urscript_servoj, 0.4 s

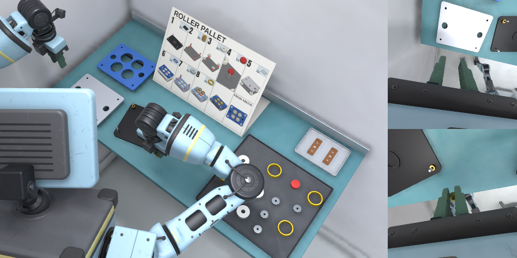R joints 120 48 -77 120 96 -101 98, 435 -203 92, 0 0 -100, -44 -90 0, 10. L joints 144 16 -92 53 105 -107 12, 622 158 252, 1 0 -100, -45 -90 -1, 27. Torso joints 353. Base. Camera -94 -442 1231, 48 11 -87, 19 -98 -2
servoj([2.0993, 0.8455, -1.3446, 2.0995, 1.6793, -1.7601, 1.7164]) # right
rq_move(231) # right
servoj([2.5142, 0.2857, -1.6004, 0.9254, 1.8297, -1.8661, 0.2108]) # left
rq_move(193) # left
set_torso([0.353])
set_base([0.000, 0.000, 0.0000])

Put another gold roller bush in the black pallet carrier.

servoj([2.1114, 0.5471, -1.3740, 1.8401, 1.6254, -1.7572, 1.7514]) # right
rq_move(255) # right
servoj([2.5131, 0.2871, -1.6005, 0.9276, 1.8298, -1.8650, 0.2116]) # left
set_base([0.000, 0.000, -0.0002])
